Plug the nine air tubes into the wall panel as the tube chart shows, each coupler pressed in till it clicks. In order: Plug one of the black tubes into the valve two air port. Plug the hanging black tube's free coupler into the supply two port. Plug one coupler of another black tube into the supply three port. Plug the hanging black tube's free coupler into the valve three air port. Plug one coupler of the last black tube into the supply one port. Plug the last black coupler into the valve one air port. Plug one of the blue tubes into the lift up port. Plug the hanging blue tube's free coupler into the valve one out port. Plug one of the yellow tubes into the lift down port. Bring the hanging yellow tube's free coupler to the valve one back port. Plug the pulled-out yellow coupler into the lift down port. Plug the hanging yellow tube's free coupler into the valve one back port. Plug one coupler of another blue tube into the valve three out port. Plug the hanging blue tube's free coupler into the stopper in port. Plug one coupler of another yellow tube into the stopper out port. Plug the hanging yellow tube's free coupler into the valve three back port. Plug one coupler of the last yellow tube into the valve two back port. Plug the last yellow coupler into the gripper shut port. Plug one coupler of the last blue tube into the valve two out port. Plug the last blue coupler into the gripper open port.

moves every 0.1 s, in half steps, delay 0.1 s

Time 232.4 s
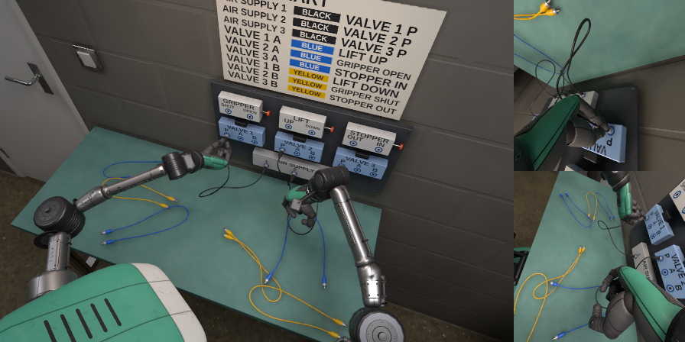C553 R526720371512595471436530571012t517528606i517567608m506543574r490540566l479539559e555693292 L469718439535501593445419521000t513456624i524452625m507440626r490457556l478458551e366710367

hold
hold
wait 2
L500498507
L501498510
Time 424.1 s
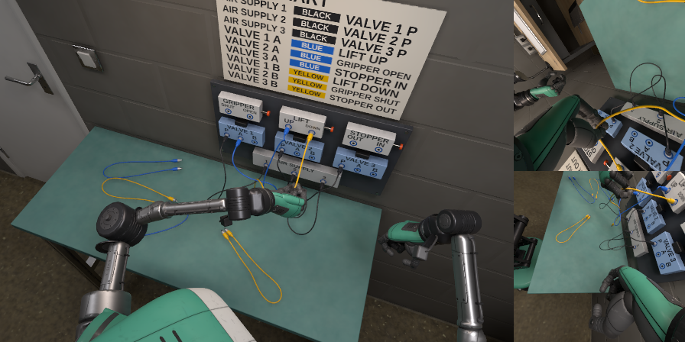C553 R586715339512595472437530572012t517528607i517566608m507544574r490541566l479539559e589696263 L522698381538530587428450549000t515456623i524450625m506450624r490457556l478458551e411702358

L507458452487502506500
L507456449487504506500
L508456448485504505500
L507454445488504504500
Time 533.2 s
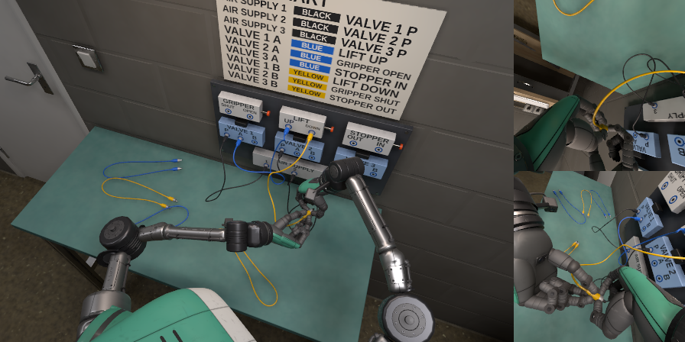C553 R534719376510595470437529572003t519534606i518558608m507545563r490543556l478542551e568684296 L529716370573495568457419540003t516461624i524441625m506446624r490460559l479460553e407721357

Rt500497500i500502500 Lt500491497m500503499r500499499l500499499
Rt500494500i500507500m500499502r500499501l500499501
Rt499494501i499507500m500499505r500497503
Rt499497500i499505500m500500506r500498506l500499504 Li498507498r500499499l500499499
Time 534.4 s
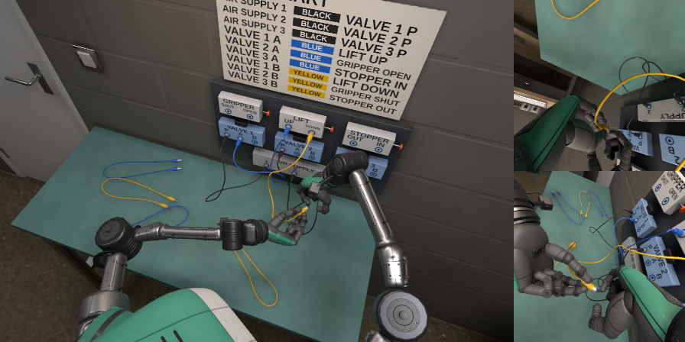C553 R537715379510595470437529572013t517528606i517567608m507543574r490540564l478539559e564683299 L524716374570496571456420539003t516461624i524441626m506445624r490457556l478458550e402721357

R569500459e543498456 L422504554499476502500
R539514440e557504439 L423504552499476502500
R521522428501500498500e560508430 L422502554499476502500t500492497i498509496
R518526425 L421506556497476501500
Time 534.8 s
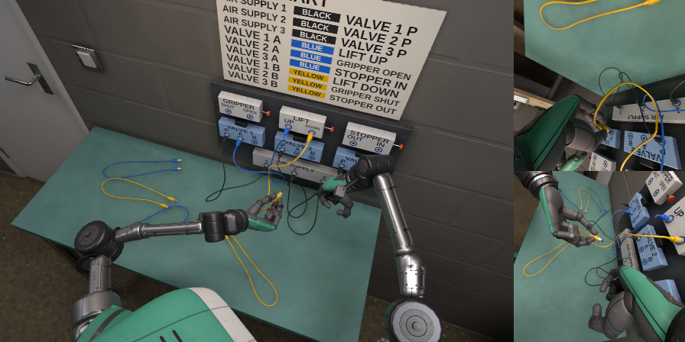C553 R550715372510595471437529572012t517528606i517567608m507543574r490540566l478539560e572683291 L507717386558497582450419532003t516461624i524441626m506445624r490457556l478458550e390720353

R517522430 L420504557497476501500
R515520440500498500500 L424504558499478502500
R510512463 L439502565499480502500
L455502576497482501500
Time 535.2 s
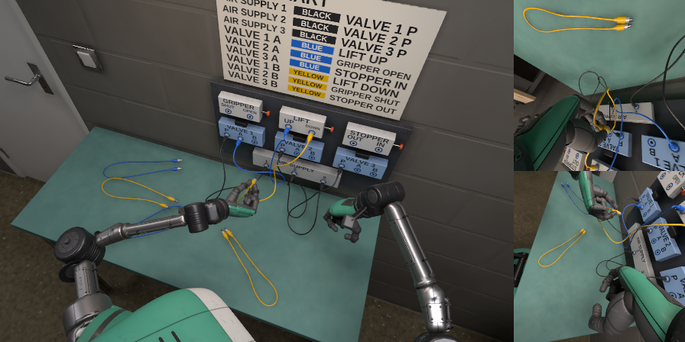C553 R554720358512595472437529572012t517528606i517567608m507543574r490540566l478539560e582687277 L490718399543499590446419525003t515462624i523441625m506446624r490457556l478458550e379719349

L486502587
L516502589500496500500
L525502571
L520500549
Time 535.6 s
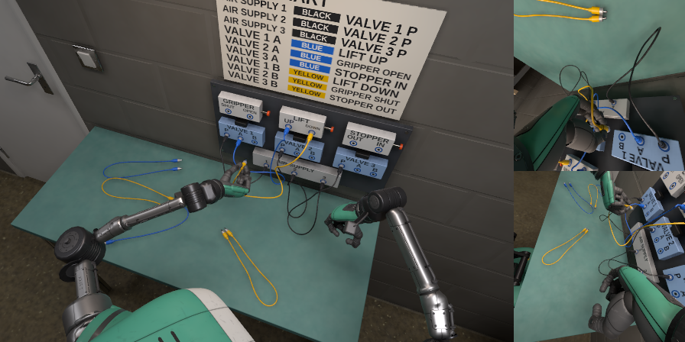C553 R554720356512595471437529572012t517528606i517567608m507543574r490540566l478539560e583688276 L486719417535500594444420521003t515462624i523441625m506446624r490457556l478458550e382719350

L511498527t501490497i499505499m500503499
L506498513
hold
hold
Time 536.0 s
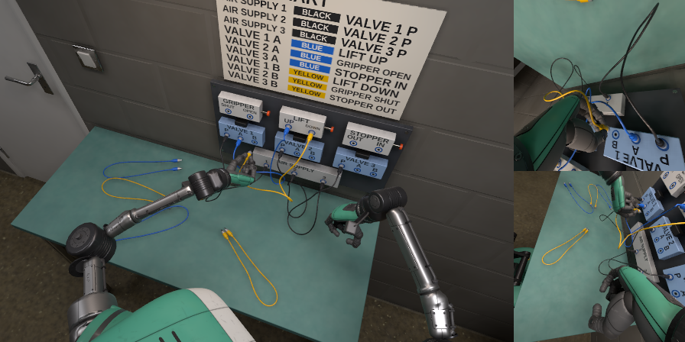C553 R554720356512595471437529572012t517528606i517567608m507543574r490540566l478539560e583688276 L489719424535500594444420521003t516461624i523440626m506445625r490457556l478458550e387719352

hold
hold
hold
hold
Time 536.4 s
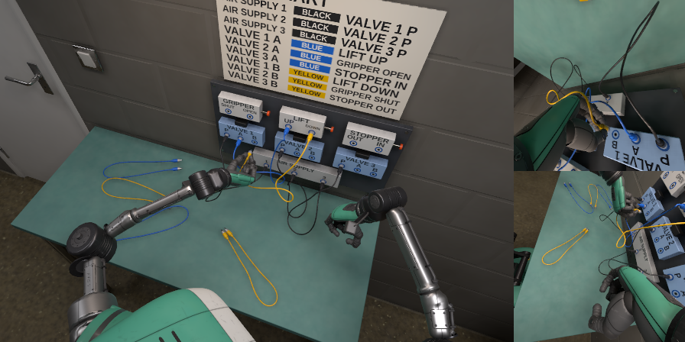C553 R554720356512595471437529572012t517528606i517567608m507543574r490540566l478539560e583688276 L489719424535500594444420521003t516461624i523440626m506445625r490457556l478458550e387719352

hold
hold
L502494523502500501500t501486495i499509497m500506497
L506492542i499510497
L509494534502500501500t501485495
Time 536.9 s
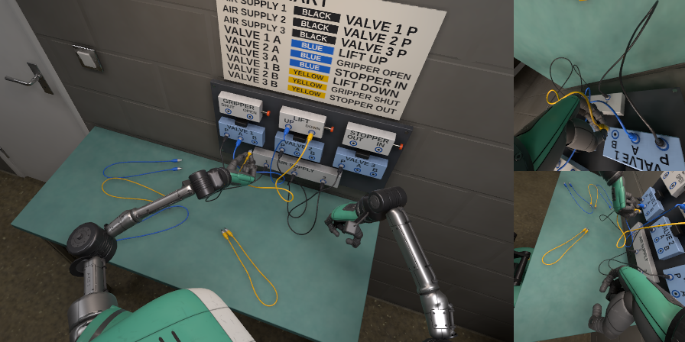C553 R554720356512595471437529572012t517528606i517567608m507543574r490540566l478539560e583688276 L489718426535500594445419521003t516461624i524440626m506446625r490457556l478458550e388719353

L509498515
L510498507
L509498508t501485494i498510496m499507497
L506498509
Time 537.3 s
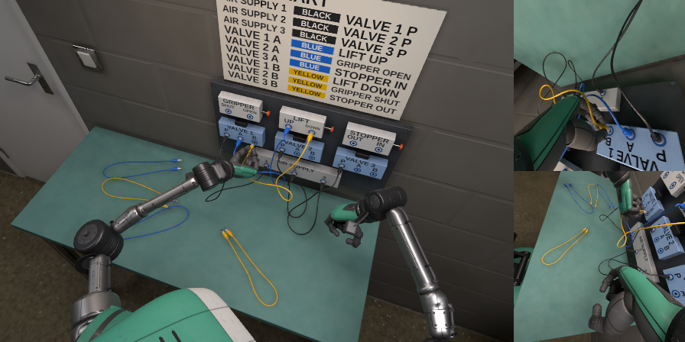C553 R554720356512595471437529572012t517528606i517567608m507543574r490540566l478539560e583688276 L491718431535499594445419520002t516460624i525440626m506446624r490457556l478458550e392718354

L503500509
L502500508t501488496i497510497
Lt501487495i497511497
hold
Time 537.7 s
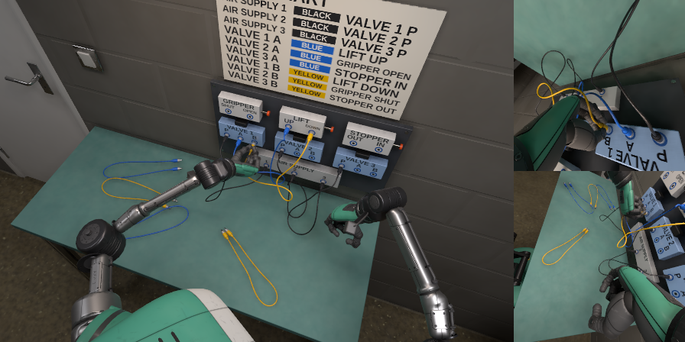C553 R554720356512595471437529572012t517528606i517567608m507543574r490540566l478539560e583688276 L492718432535499594445419520000t515458623i525440626m505450623r490457556l478458550e393718355

hold
hold
L499498502t501489496i497510497m500502499r500500501l500500501
L498498499t501498499i498506498m501496501r500501504l501502503
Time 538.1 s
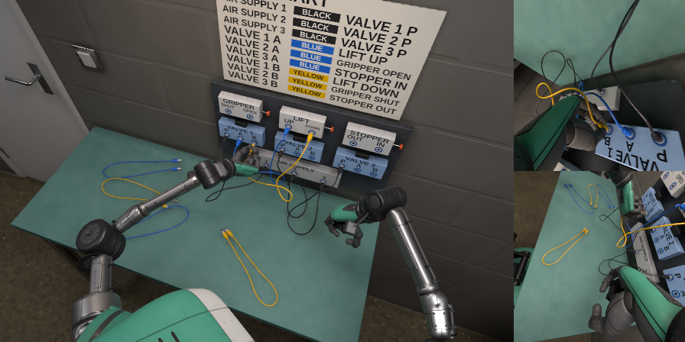C553 R554720356512595471437529572012t517528606i517567608m507543574r490540566l478539560e583688276 L492718432535499594445419520000t515458623i525439626m505450623r490457556l478458550e393718355

L498500499t500507501i499501499m501491502r500502508l501502506
L498500496t500510501i499499499m501489502r500501505
L497500491t500510501m501488502l500501503
L494502487497500501500t500505501m501491502r500500502l500500502
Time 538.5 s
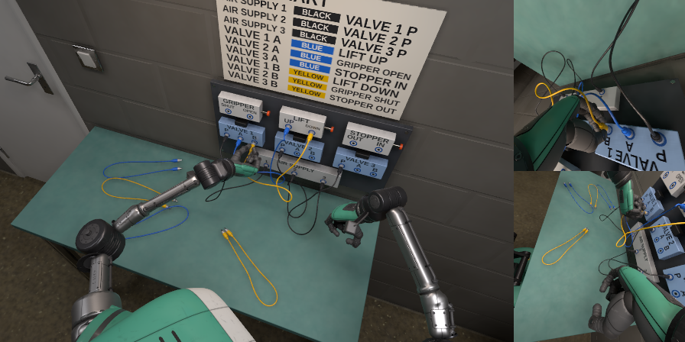C553 R554720356512595471437529572012t517528606i517567608m507543574r490540566l478539560e583688276 L492718432535499594445419520008t515464624i525437626m506444624r490459562l479460556e393718354

Lm500498500
Lm500501500r500500502l500500502
Lm500502500r500500502
hold
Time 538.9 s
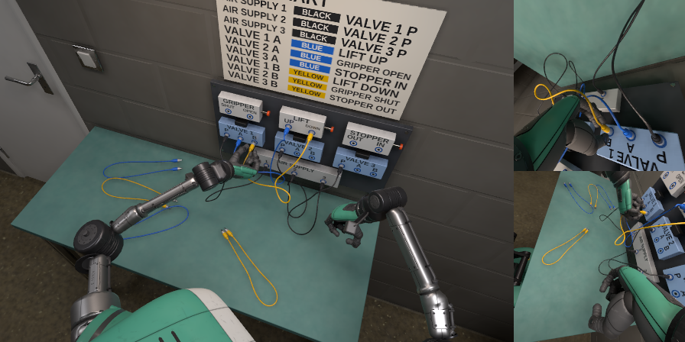C553 R554720356512595471437529572012t517528606i517567608m507543574r490540566l478539560e583688276 L491718431535500594445419521016t515469625i524438625m506436625r490459564l478460558e392719354

Lr500501501l501500501
hold
Lt500495500i500504500m500504500
Lt500494500i500505500m500505500
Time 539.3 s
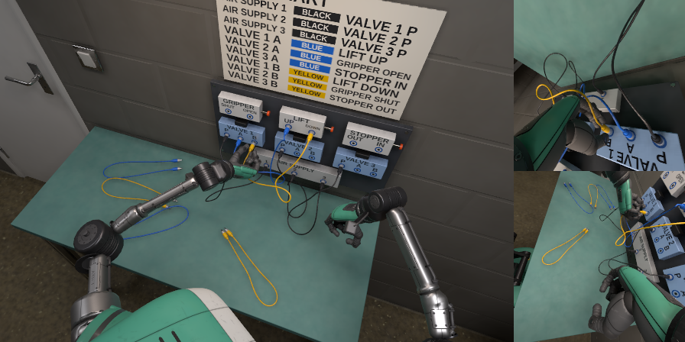C553 R554720356512595471437529572012t517528606i517567608m507543574r490540566l478539560e583688276 L491718431535500594445419521016t515469625i524438625m507438625r490460566l479461559e392719354

Lt500494500i500505500m500506500
Lt500494500i500501500m500506500
Lt500495500i500499500m500506500
Lt500498500m500506500
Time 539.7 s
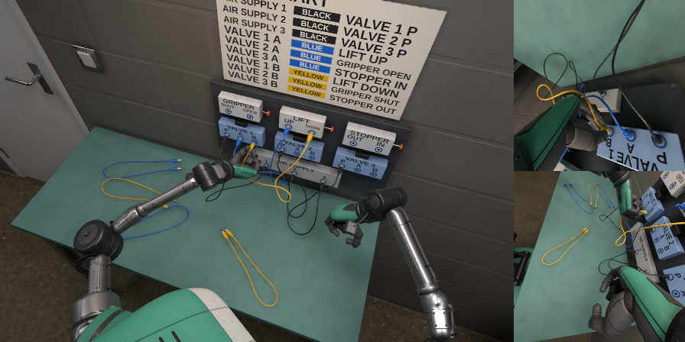C553 R554720356512595471437529572012t517528606i517567608m507543574r490540566l478539560e583688276 L491718431535500594445419521005t515463625i524442626m507443626r490460566l479461559e392719354

Lt500500499m500507499
Lt500498499i500502499m500505499
Lt500492498i499505499m499502498
L499500504t500489497i499505499m499502498r500500497l500500498
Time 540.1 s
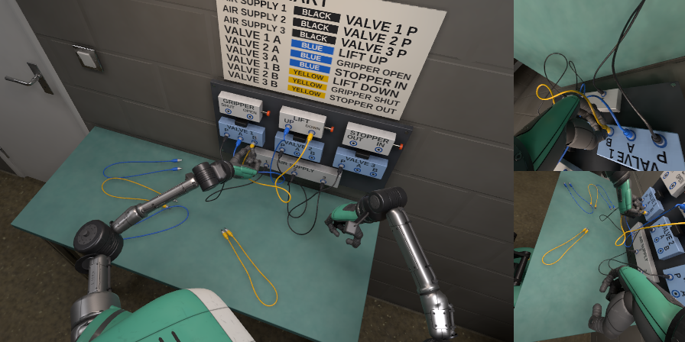C553 R554720356512595471437529572012t517528606i517567608m507543574r490540566l478539560e583688276 L491718430535500594445419521000t515461625i524441626m507451626r490460566l479461559e392719354

L501500506
Lm500502499r500500497l500500497
Lr500499497
Ll501499498
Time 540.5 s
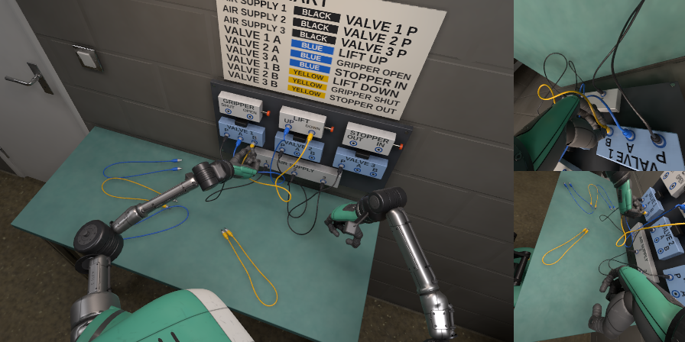C553 R554720356512595471437529572012t517528606i517567608m507543574r490540566l478539560e583688276 L491718431535500594445419521000t515459624i524442626m506450625r490460563l478460557e392719354

hold
hold
L503498507
L502496508
L504496512
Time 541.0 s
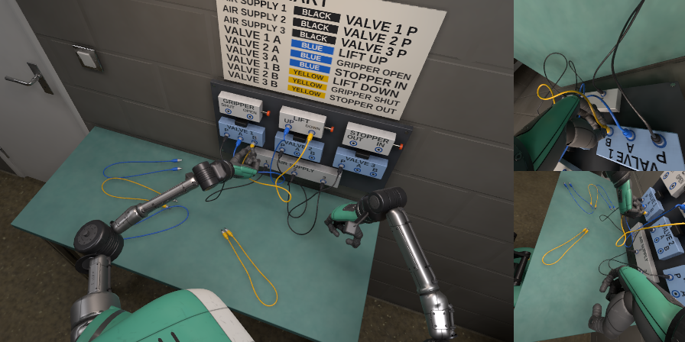C553 R554720356512595471437529572012t517528606i517567608m507543574r490540566l478539560e583688276 L491718431535501594445419521000t515458624i524441626m506450625r490459561l479460555e392719354

L506498516
L507498519
L506500520
L506500520
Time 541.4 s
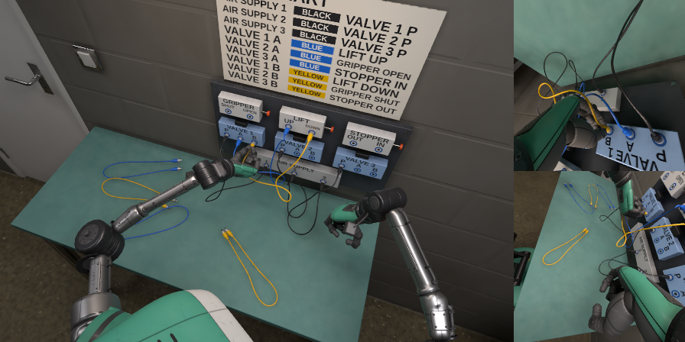C553 R554720356512595472437529572012t517528606i517567608m507543574r490540566l478539560e583688276 L491717432535501594445419521000t515458624i524442626m506450625r490459561l479460555e393718354

hold
hold
hold
L502500508
L498500503
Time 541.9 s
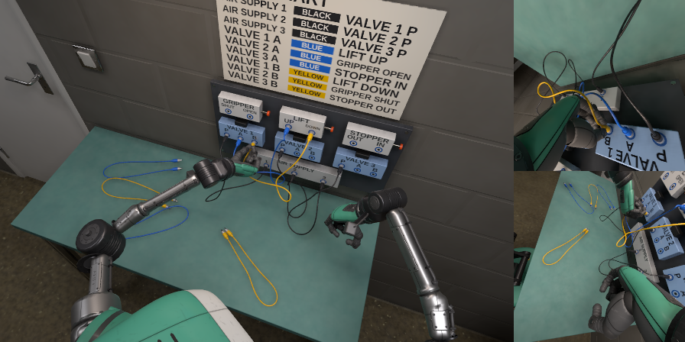C553 R554720356512595472437529572012t517528606i517567608m507543574r490540566l478539560e583688276 L492717432535501594445419521000t515458624i524442626m506450625r490459561l479460555e393718355

L497500501
L498500499l500500499
L498500499
Lt501491497i499505498m500503498r500499499
Lr500499498l500500499
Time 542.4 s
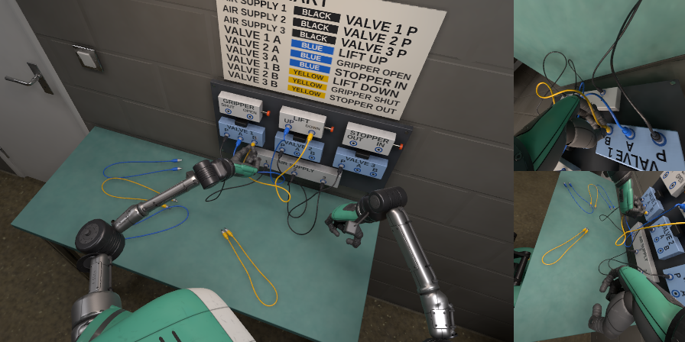C553 R554720356512595471437529572012t517528606i517567608m507543574r490540566l478539560e583688276 L491717432535500594445419521000t515458624i524441626m506450625r490459561l479459554e393718354

Lt501494498i500504499m500502499r500499498l500500498
Ll500500499
Lt501493498
Lt501494498
Lt501493498
R498498499501500498500
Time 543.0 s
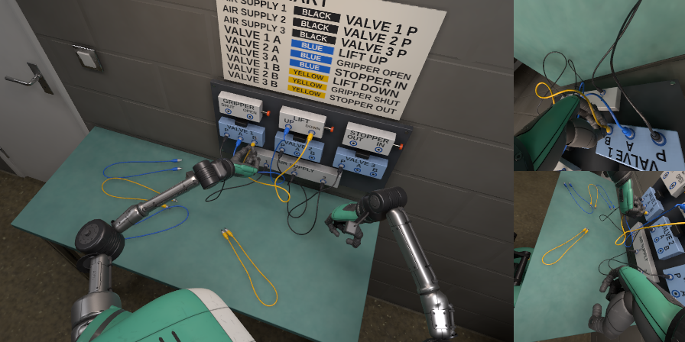C553 R554720356512595471437529572012t517528606i517567608m507543574r490540566l478539560e583688276 L491717432535500594445419521000t515458624i524442626m507450625r490458559l478459553e392718354

R492496502503490495500 Lt500499499i499501499m500498500r500501501l501500501
R483496503507480493500 Lt500509500i500494499m500489500r500500502l501502503
R475496505510472492500 L498500496t500516500i500490500m500482501r500503504l501501506
R472494506513468492500 L497498491t500516500i500490500m500484500r500501506l500501505
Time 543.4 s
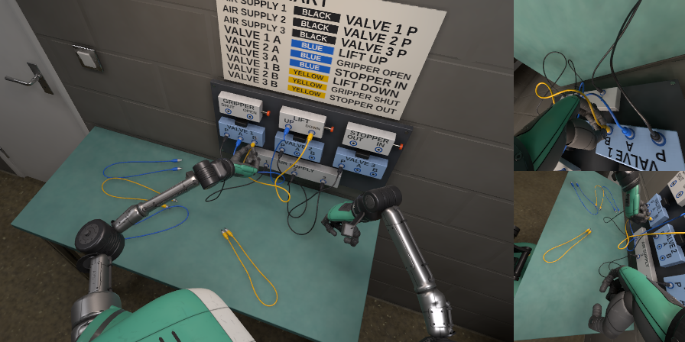C553 R552720357518595476431529566012t517528606i517567608m507543574r490540566l478539560e582687276 L491718432535500594445419521005t515462624i524439625m506444625r490459560l479461555e392718354

R470492506514464490500 L493498478t500510500m500490500e482494495
R471494505514464490500 L486498462i500498500m500497500r500500502
R471494505514464490500e493490507 L481498445r500500501
R471494505514466490500 L476498439498498499500m500501500
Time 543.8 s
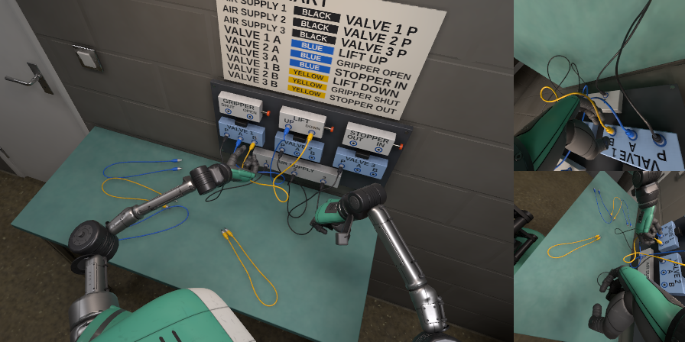C553 R547719359529595492418529549012t517528606i517567608m507543574r490540566l478539560e581687278 L489718426535500594445419521029t515475624i524431625m507431625r490460565l479461559e389718353

R472494503514466490500 L469502456494488494500
R473494504514464490500 L467502478487480487500i499501500
R472496506512464489500 L465506491483476482500
R472496506511466490500 L463508495482474481500
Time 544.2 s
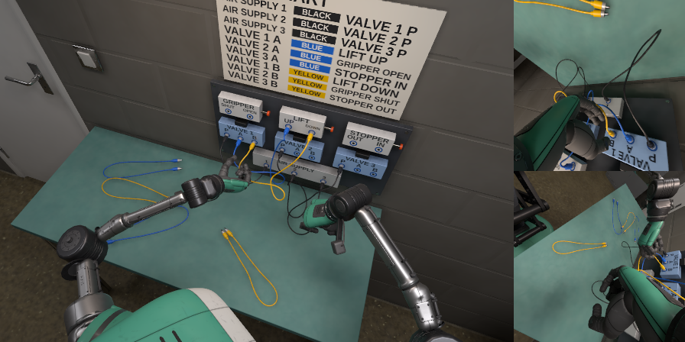C553 R541717361537592510410533530012t517528606i517567608m507543574r490540566l478539560e580686280 L482718418526504596438424520029t515475624i524431626m507431625r490460566l479461559e382719350

R473496504513466492500 L460506495483472482500
R473494504514464490500e495492504 L461506494483472482500
R473496504514464490500 L462506492482472481500
R475496505514466490500 L461506494482472481500
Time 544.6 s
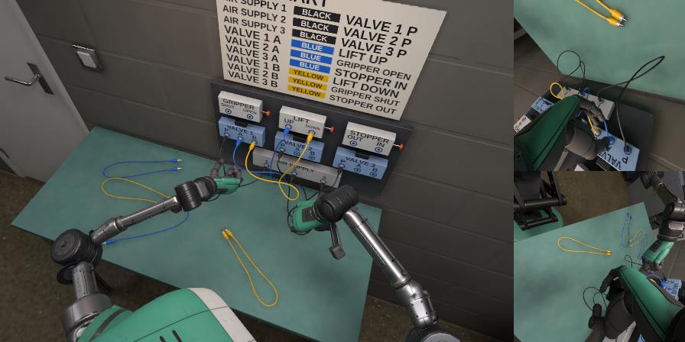C553 R535716363539587529408538509012t517528606i517567608m507543574r490540566l478539560e579685281 L473720417508515599425436516029t515475624i523432625m507431625r490460566l479461559e378720348

R475498505512466489500 L461506494482472481500
R475494505512464489500 L460506495483472482500
R475494505513464492500 L461506494483472482500
R475496505513466492500 L461506494482472481500
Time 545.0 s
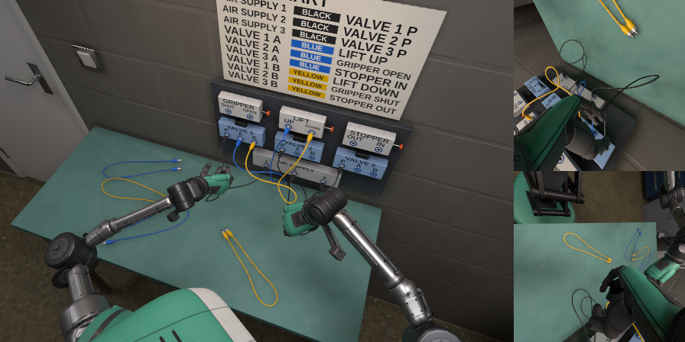C553 R530715365537582545411545492012t517528606i517567608m507543574r490540566l478539560e578685283 L465722416492527596415448508029t515475624i523432625m507431625r490460566l479461559e375720346

R472496506517468489500 L460504495482472481500
R470496506521468490500e501500498 L460504495483472482500
R467496507524472492500e505500492 L460506495483474482500
R466496509530478494500e505502492 L460506495482474481500
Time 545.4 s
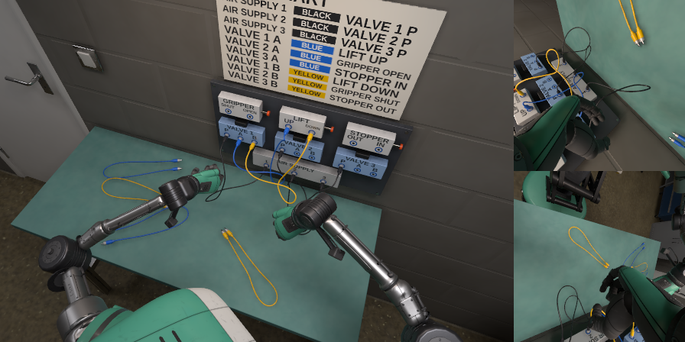C553 R523714367528571565420555476012t517528606i517567608m507543574r490540566l478539560e578686283 L455724414477543587408462494029t515475624i523432625m507431625r490460566l479461559e372720344

R464496508532478495500e505504492 L460506495482472481500
R466496509532478495500 L457506496482472481500
R465496510532478495500 L459504497483472482500e483490486
R465496510533478493500 L459504497483472482500
